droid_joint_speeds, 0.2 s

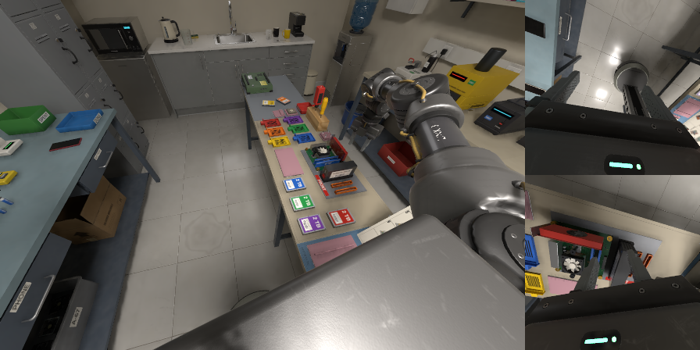R joints 94 48 -132 32 -69 34 -28, 535 -679 162, -1 0 -100, -95 -30 1, 50. L joints -29 140 34 102 -73 39 135, 483 418 435, 0 0 -100, 0 -100 0, 110. Torso joints 866. Base. Camera 127 -28 697, 59 -25 -77, -39 -92 0

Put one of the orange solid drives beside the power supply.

[-0.02, -0.03, -0.03, -0.05, 0.01, 0.04, 0.00, 0.54, -0.04, 0.03, 0.00, -0.05, 0.01, 0.01, -0.02, 0.00, 0.000, -0.118, 0.003, -0.27]
